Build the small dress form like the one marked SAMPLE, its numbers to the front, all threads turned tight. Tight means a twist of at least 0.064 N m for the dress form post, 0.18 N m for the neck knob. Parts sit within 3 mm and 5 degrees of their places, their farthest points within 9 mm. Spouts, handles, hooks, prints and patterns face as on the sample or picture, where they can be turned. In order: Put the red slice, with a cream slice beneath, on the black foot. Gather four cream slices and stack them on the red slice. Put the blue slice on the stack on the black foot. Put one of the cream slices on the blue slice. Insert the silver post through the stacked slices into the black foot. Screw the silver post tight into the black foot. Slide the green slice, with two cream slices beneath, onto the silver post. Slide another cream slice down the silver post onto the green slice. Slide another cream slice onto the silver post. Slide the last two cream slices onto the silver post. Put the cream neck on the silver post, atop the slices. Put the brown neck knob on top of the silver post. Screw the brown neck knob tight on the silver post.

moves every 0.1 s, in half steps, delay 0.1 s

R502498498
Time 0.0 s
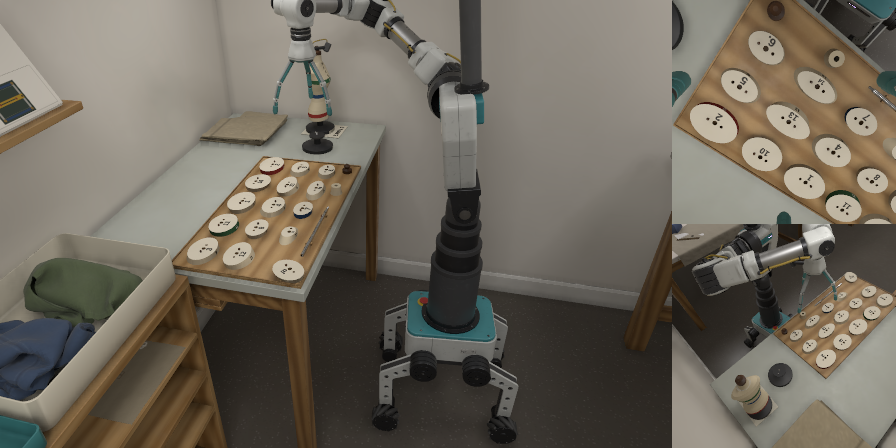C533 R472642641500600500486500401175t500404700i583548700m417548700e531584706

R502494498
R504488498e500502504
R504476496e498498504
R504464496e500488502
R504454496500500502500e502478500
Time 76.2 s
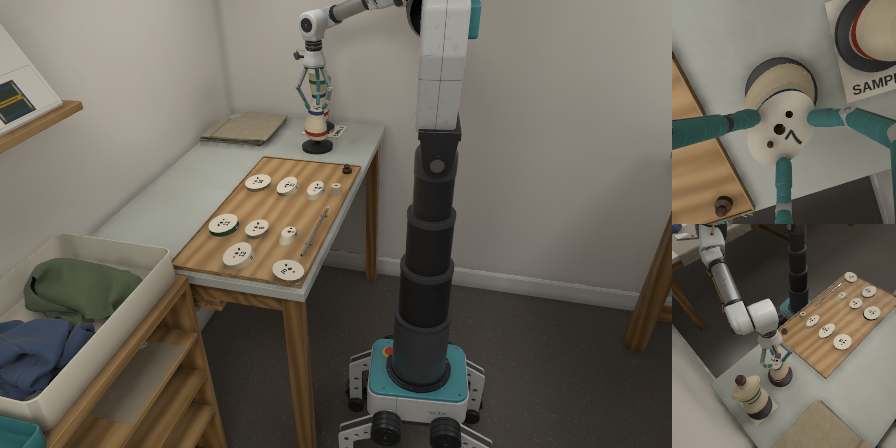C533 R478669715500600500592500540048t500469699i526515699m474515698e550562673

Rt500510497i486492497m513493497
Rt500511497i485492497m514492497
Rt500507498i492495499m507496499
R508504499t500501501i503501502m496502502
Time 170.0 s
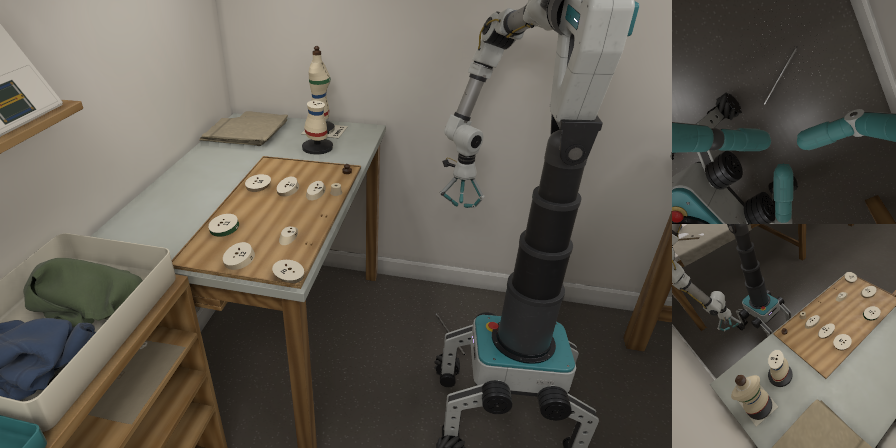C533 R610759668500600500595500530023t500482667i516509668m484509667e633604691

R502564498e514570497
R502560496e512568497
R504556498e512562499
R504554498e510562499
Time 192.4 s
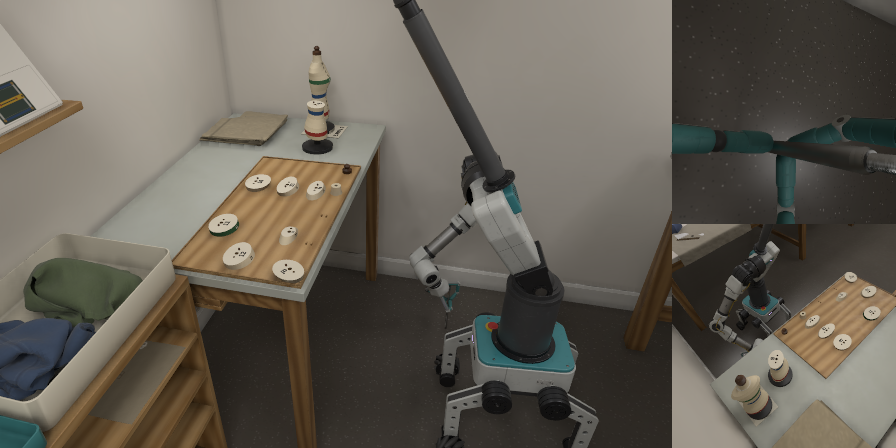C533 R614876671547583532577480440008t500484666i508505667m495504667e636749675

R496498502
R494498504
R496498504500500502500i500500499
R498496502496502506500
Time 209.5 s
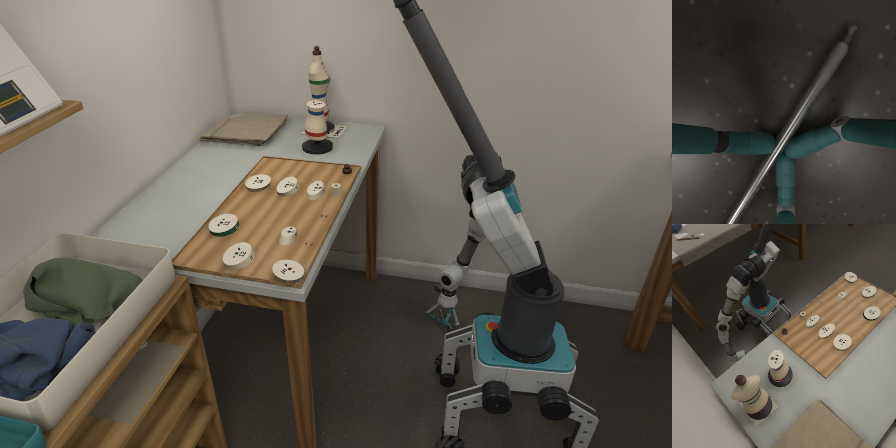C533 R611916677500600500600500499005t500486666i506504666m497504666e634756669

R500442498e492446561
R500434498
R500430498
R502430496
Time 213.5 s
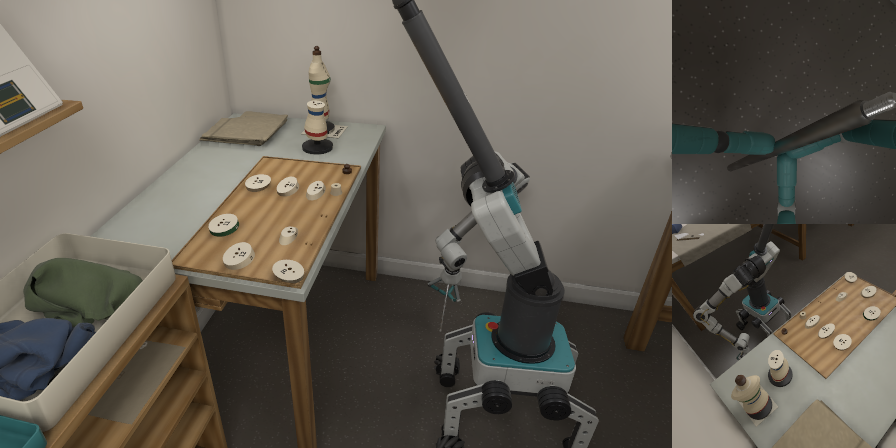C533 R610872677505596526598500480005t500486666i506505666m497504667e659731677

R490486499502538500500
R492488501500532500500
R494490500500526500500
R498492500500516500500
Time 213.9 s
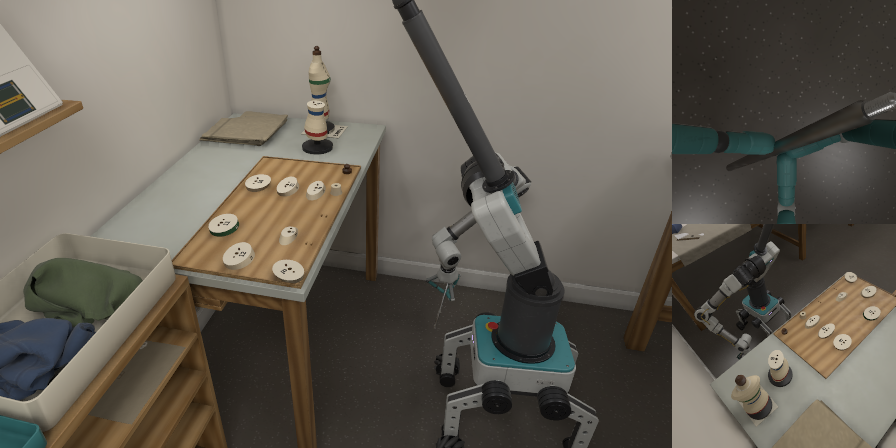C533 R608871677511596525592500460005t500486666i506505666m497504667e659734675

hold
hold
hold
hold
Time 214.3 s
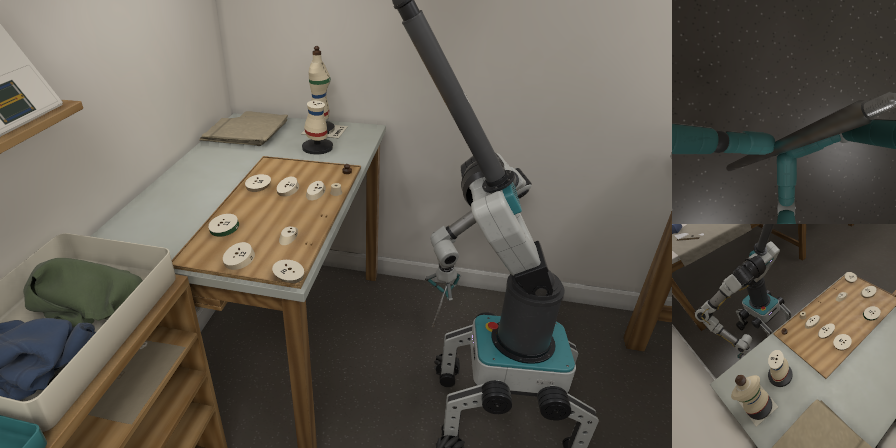C533 R608870677512596525590500456005t500486666i506505666m497504667e659734674

R498490500500500502500e498498500
R494480500e502490498
R492466501e506482496
R494452500500500502500e510472495
R496440500e512462499
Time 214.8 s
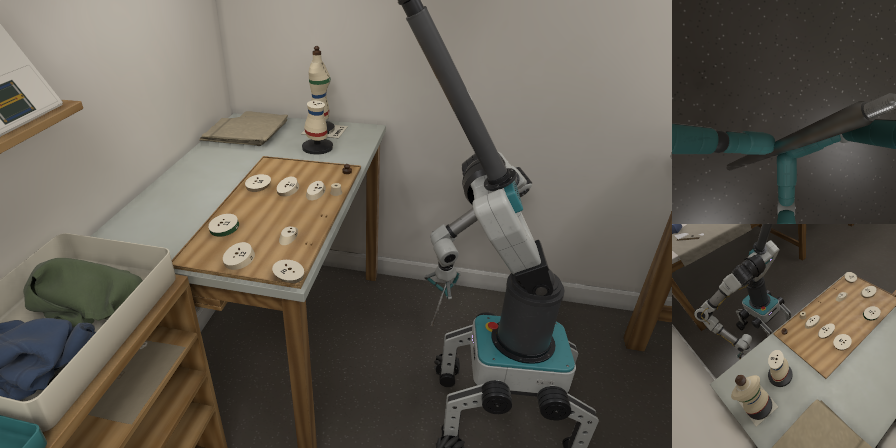C533 R607867677511596525590501456005t500486666i506505666m497504667e660731674

R498434498500500502500e512456501
R498438498e510456501
R498442500e508458499
R500440500e508458499
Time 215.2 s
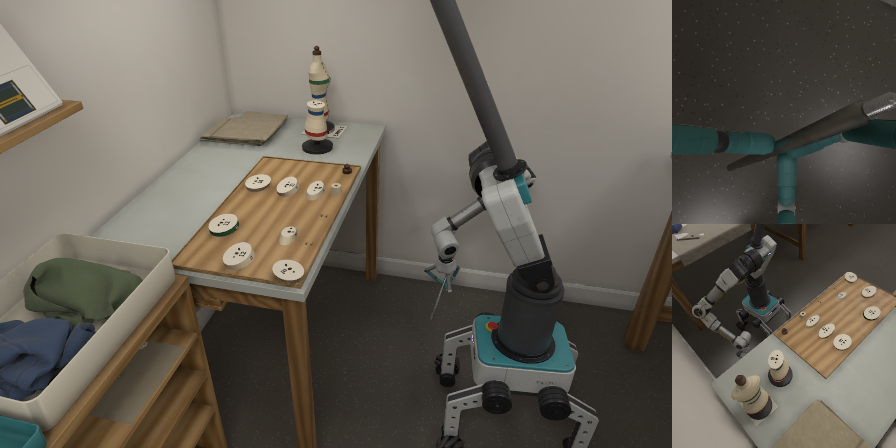C533 R606857677510596525590502456005t500486666i506505666m497504667e663724674

R500440500e508458499
R502444498e508460497
R502444498e506458498
R502442498t500506498m505492495e506456498
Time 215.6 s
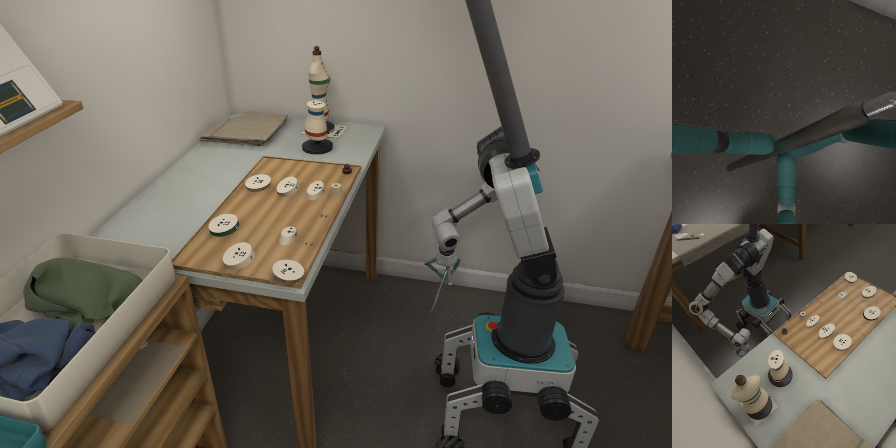C533 R606848677510596525590502456005t500486666i506505666m497504667e664717674

R502436500e506452500
R502436500e506450500
R502436500e506450502
R504442498e504454500
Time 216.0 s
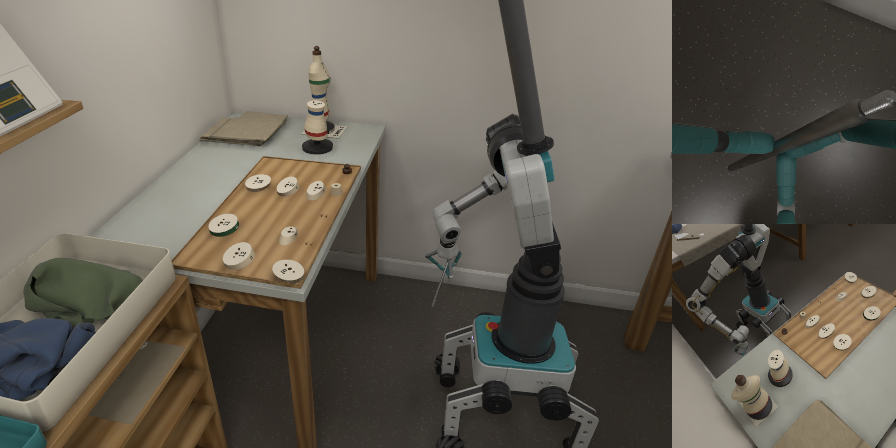C533 R606839677510596525590502456005t500486666i506504666m497504667e666708674

R504442498e504454500
R504444498e504454500
R504442498e502452502
R506444498500500498500e500452502
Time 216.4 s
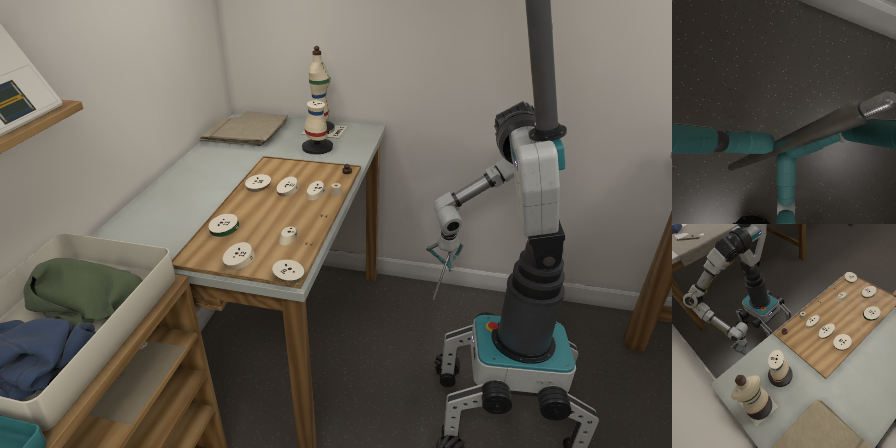C533 R607830677510596525590502456005t500486666i506504666m497504667e667701674

R506446498e498452502
R506454498e498456498
R506464498e496464498
R506478498500500498500e494476500
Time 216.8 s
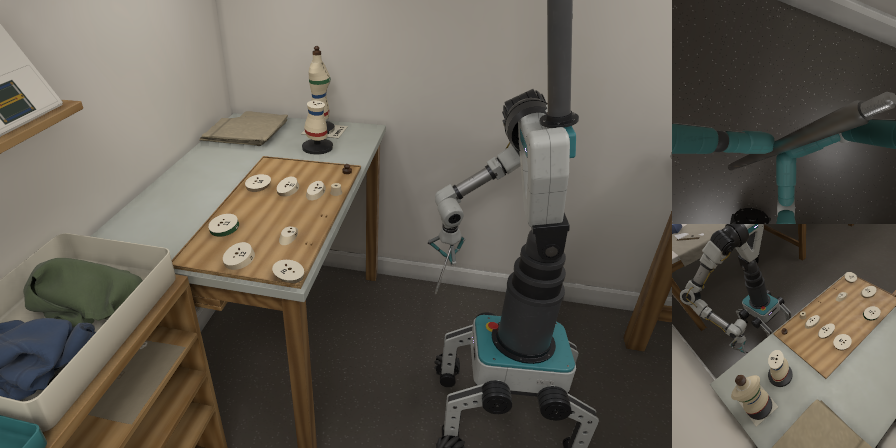C533 R608822677511596525590501456005t500486666i506504666m497504667e667693674

Re494488502
hold
hold
hold
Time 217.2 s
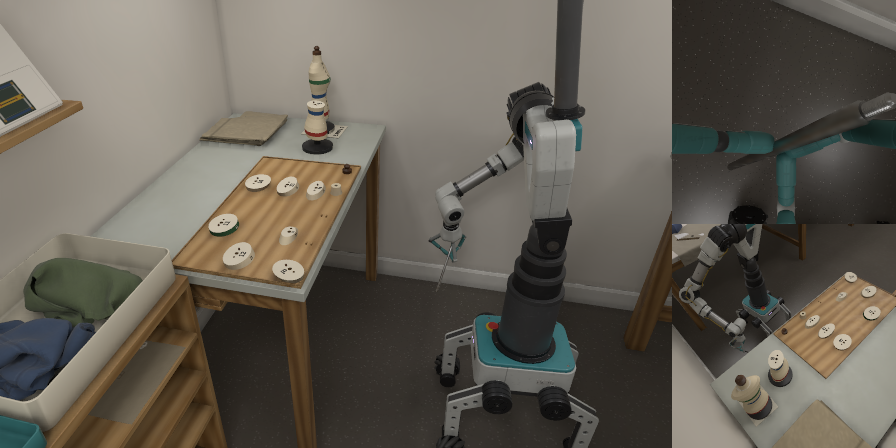C533 R608820677512596525590500456005t500486666i506504666m497504667e666692674

hold
R498492500
R498484500500500502500e498488504
R496474500e498478504
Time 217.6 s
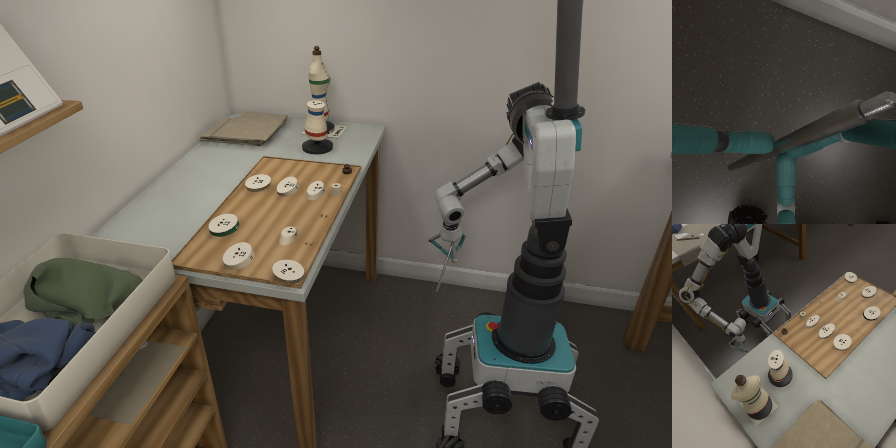C533 R608820677512596525590500456005t500486666i506504666m497504667e666691674

R498464500e498468504
R498454500e498460502
R498446498e500452502
R500436498e500444504
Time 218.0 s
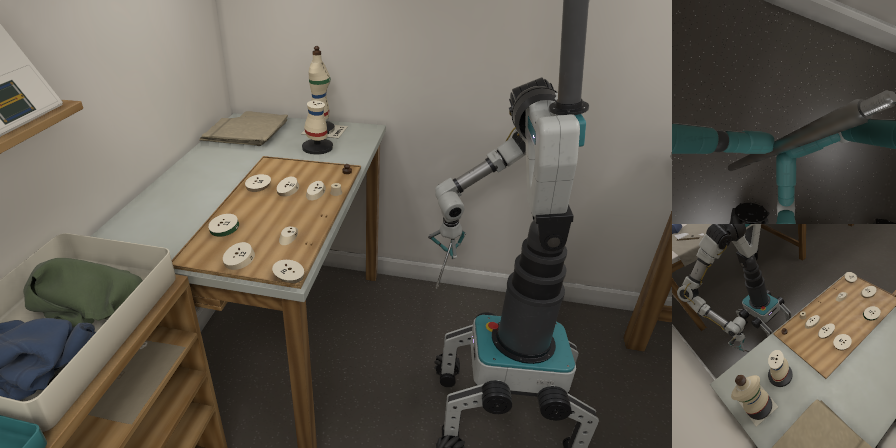C533 R608814677512596525590501456005t500486666i506504666m497504667e666685675

R500428498e503438508
R500428500e503438508
R500434498e502442506
R502442498e502448502
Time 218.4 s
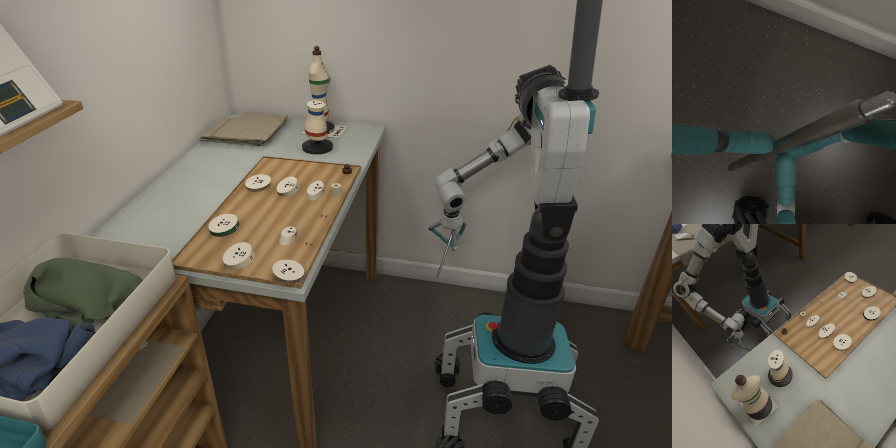C533 R607804677511596525590501456005t500486666i506504666m497504667e667675676

R502444498e502448502
R502446498e500448500
R502444498e500446500
R502440498e500444500
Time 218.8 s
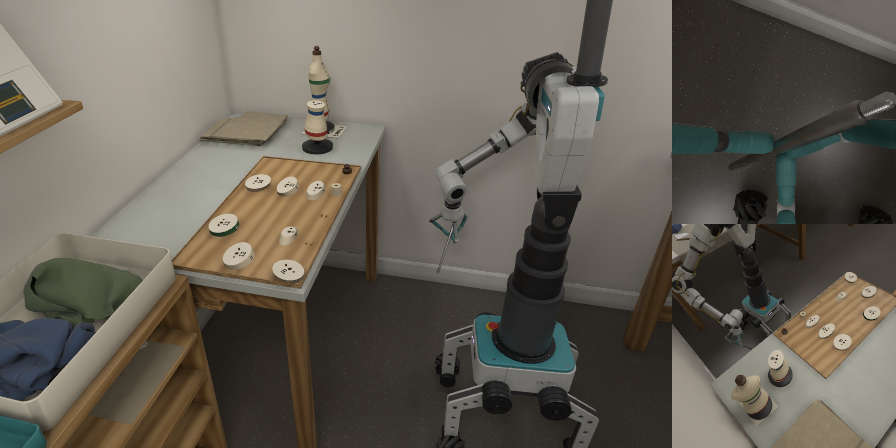C533 R607795677512596525590501456005t500486666i506504666m497504667e667667676

R502438498e502442502
R502440500e500444502
R502442500e500446502
R502444498e500446502
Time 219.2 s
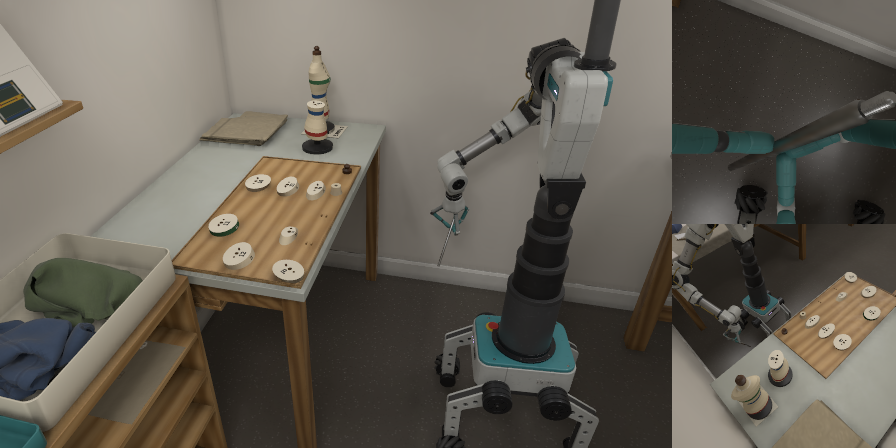C533 R608786677512596525590501456005t500486666i506504666m497504667e667658676

R502446498e500446500
R502442498e498444502
R502444498e498444502
R502444498e498446502
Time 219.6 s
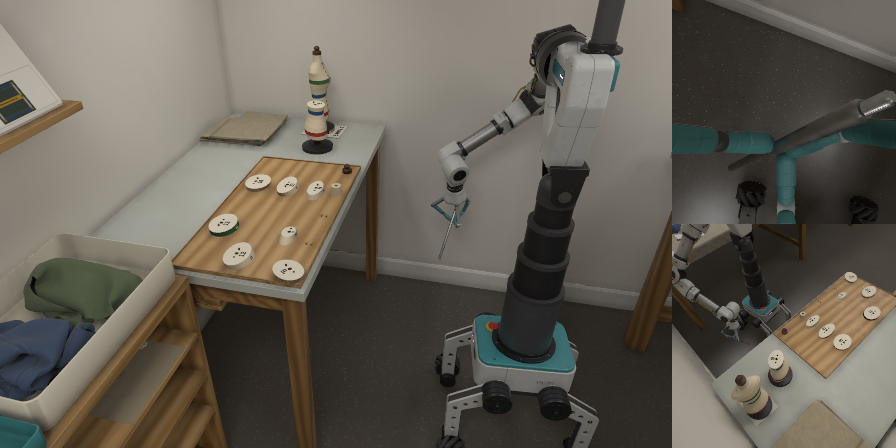C533 R608777677512596525590501456005t500486666i506504666m497504667e667649676

R502446498e498448500
R502444498t500507496m504492495e498446502
R502442498e498444502
R502442498e498442502
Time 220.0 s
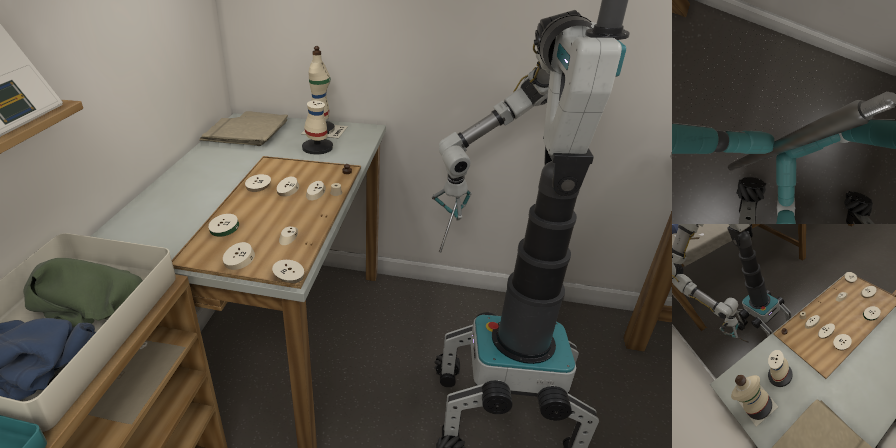C533 R608769677512596525590501456005t500486666i506504666m497504667e667640676

R502440498e498440502
R502440498e496440502
R502440498e496440502
R502440498e496438504
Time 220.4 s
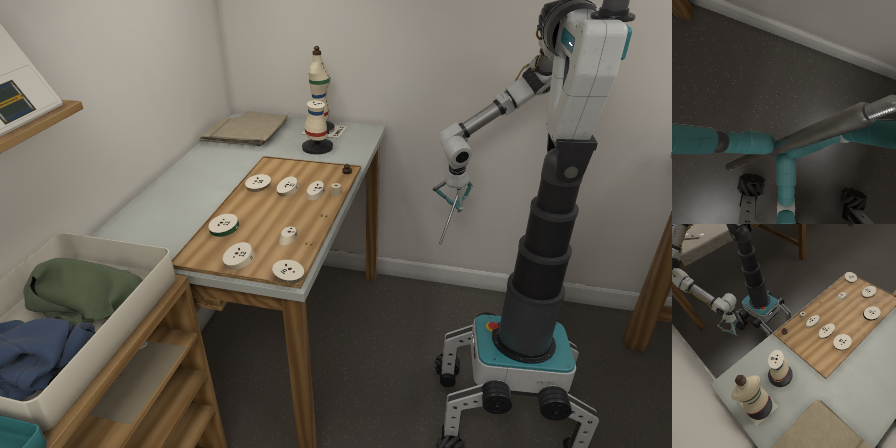C533 R608759677512596525590501456005t500486666i506504666m497504667e666631677

R502440498e496438504
R502440498e494440504
R500444498e494444502
R500452498e494448500
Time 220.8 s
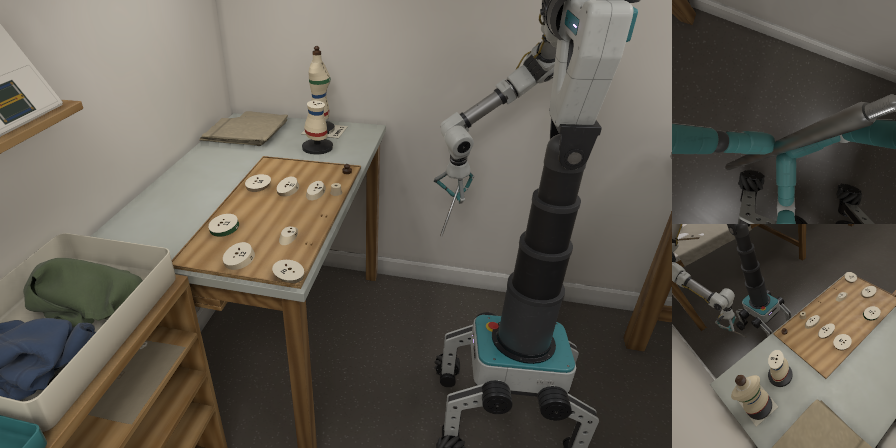C533 R608750677512596525590500456005t500486666i506504666m497504667e666621677

R500462498e492458499
R502474498e494470500
Re494484502
hold
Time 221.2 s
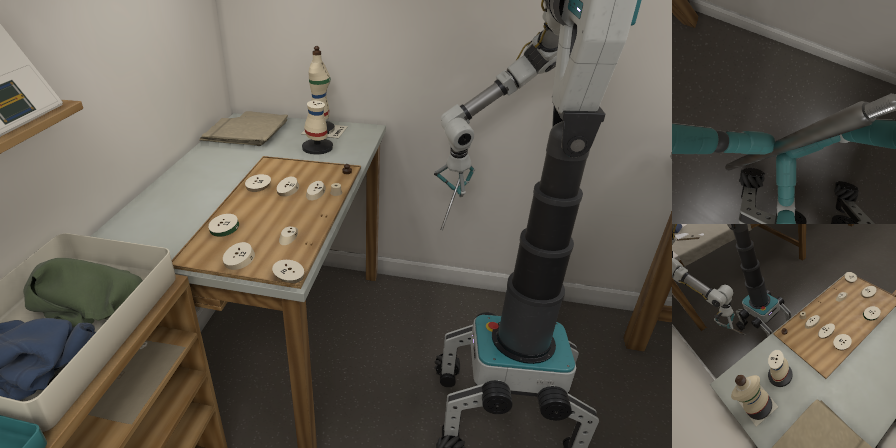C533 R608745677512596525590501456005t500486666i506504666m497504667e665615677

hold
hold
B500501500
B500510500
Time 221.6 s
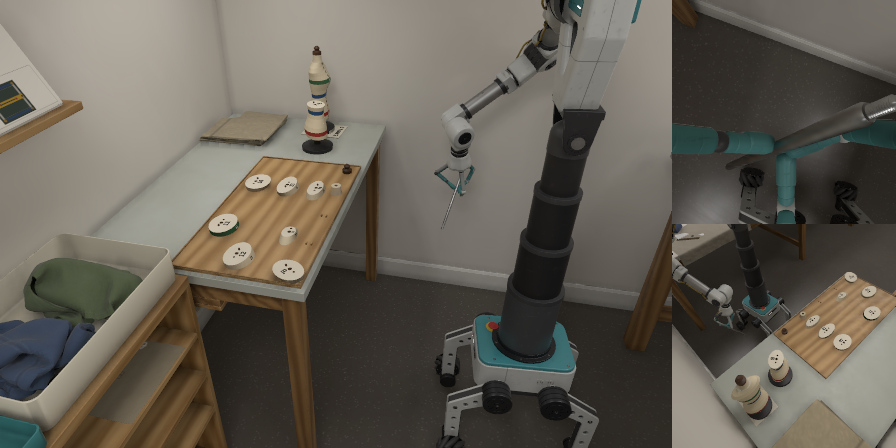C533 R608745677512596525590500456005t500486666i506504666m497504667e664615677

B500525500
B500541500
B500550500
B500552500
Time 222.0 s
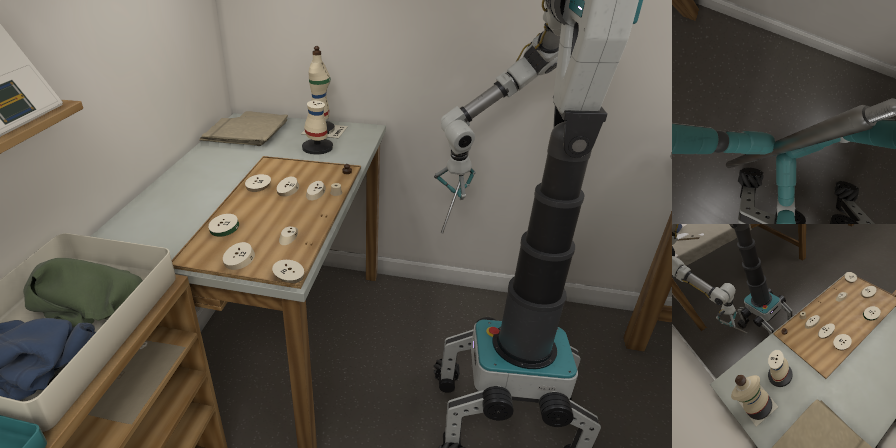C533 R607745666512596524590500456005t500486666i506504666m497504667e662615662

B500545500
B500531499
B500512499
hold
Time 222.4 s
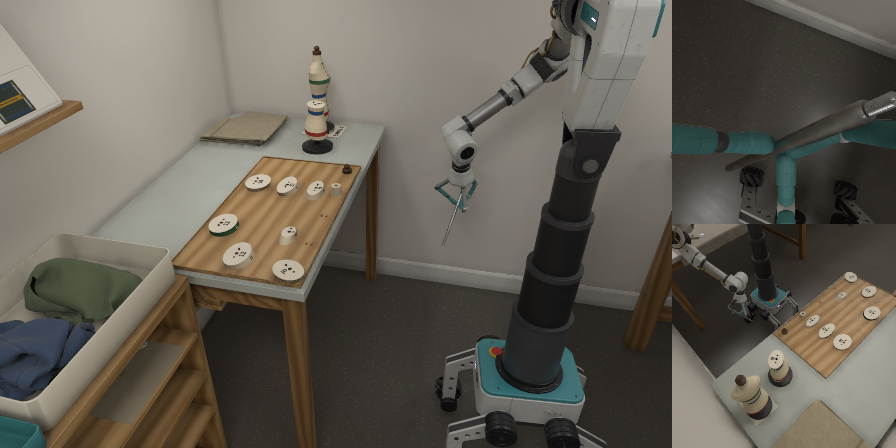C533 R604743645512596526590501456005t500486666i506504666m497504667e660615647

hold
hold
hold
hold
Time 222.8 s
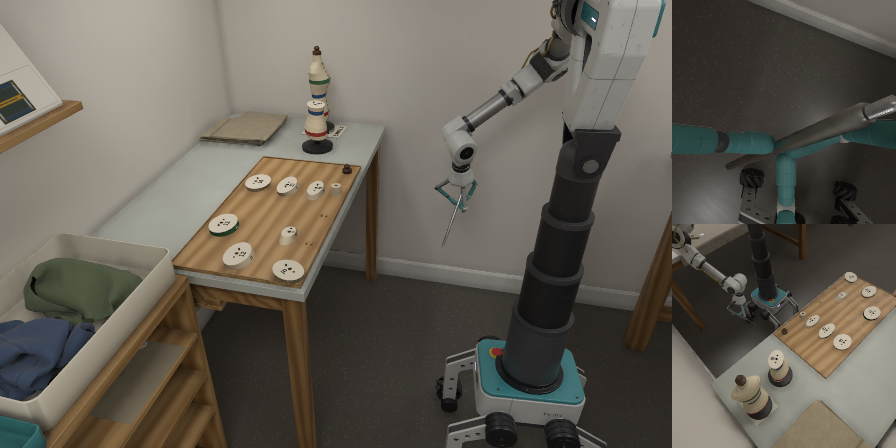C533 R604745650512596524590500455005t500486666i506504666m497504667e660615649

hold
hold
hold
hold
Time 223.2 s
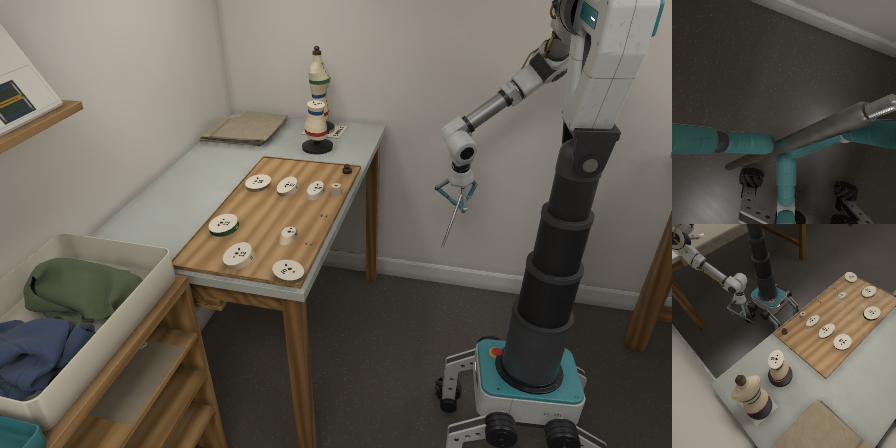C533 R604744648512596525590501456005t500486666i506504666m497504667e660615648

hold
hold
hold
hold
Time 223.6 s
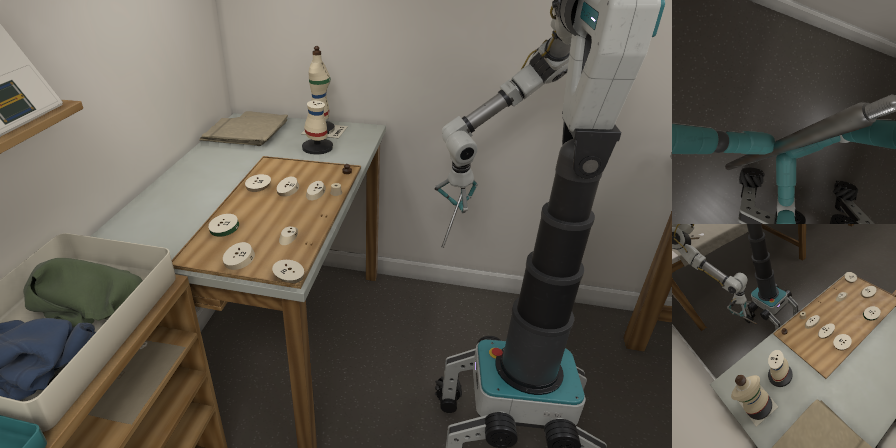C533 R604745648512596525590500456005t500486666i506504666m497504667e660615648

R491476509500498500500
R481456519
R470436532502496500500t500506498m504491495
R464428536502496498500
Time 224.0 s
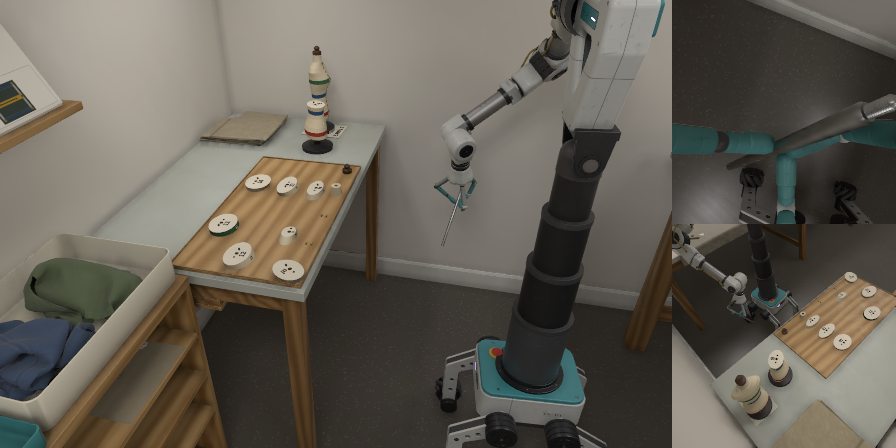C533 R602741650512596525590500456005t500486666i506504666m497504667e659612651

R462422539502494498500
R460420539502494498500
R461420541502494498500
R461420541502494498500
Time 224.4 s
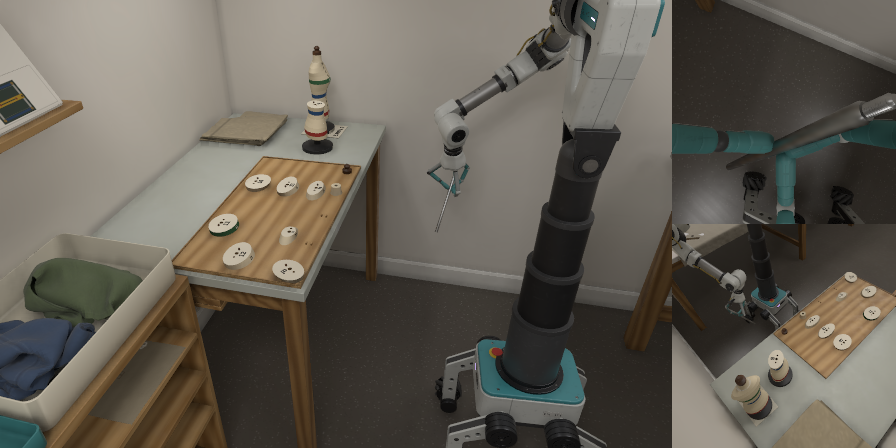C533 R596729657512596527591500459005t500485667i506504666m497503667e657605656

R461420541
R463420541500494498500
R463418541502494498500
R461418541
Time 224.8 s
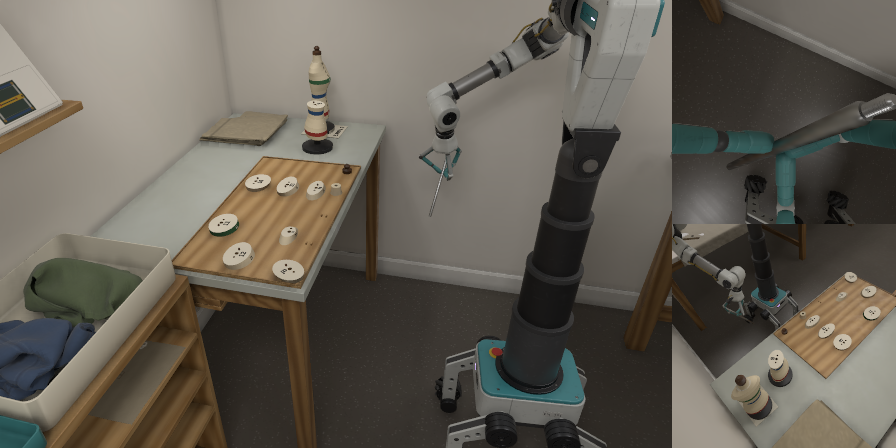C533 R589716664512595527592499462005t500485667i506504666m497503667e654598660

R463420541502494500500
R461418541502494500500
R462418539502494498500
R461418541502494498500
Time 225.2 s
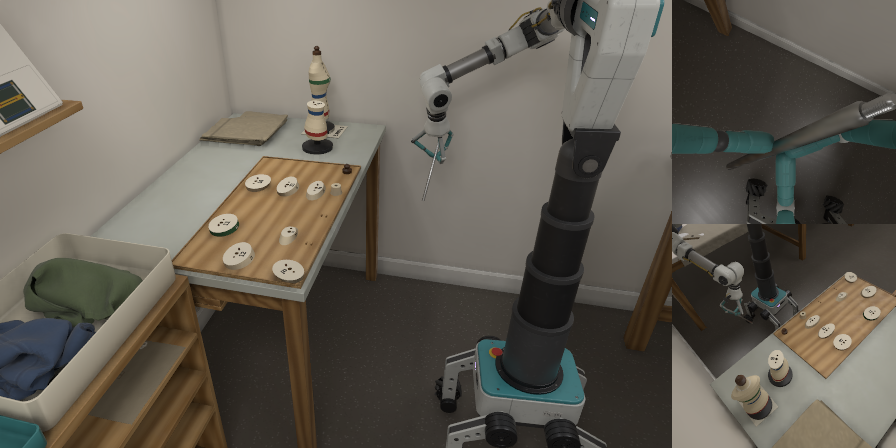C533 R583704671512595529594499465005t500485667i506504666m497503667e651591663

R461420541502494498500
R463420541502494498500
R465420540502494498500
R465418540502492498500
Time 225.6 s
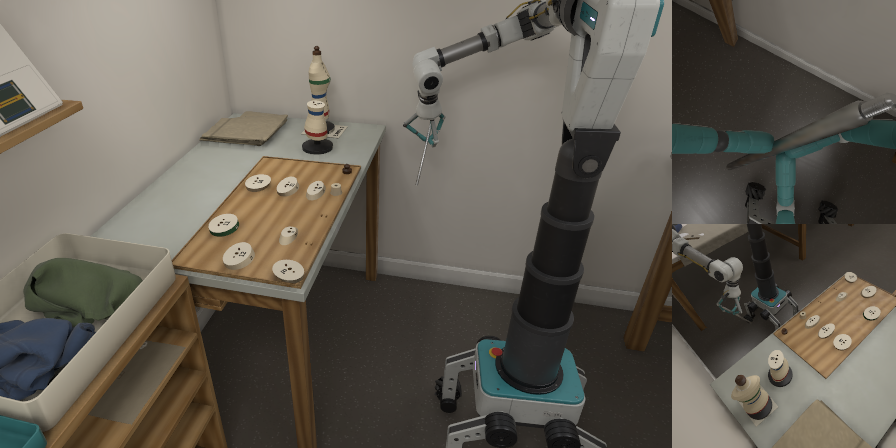C533 R576691678512595530595498468005t500485667i506504666m497503667e649586665

R466418538502492498500
R468418538504490498500
R470418538504488498500
R472420538504486498500
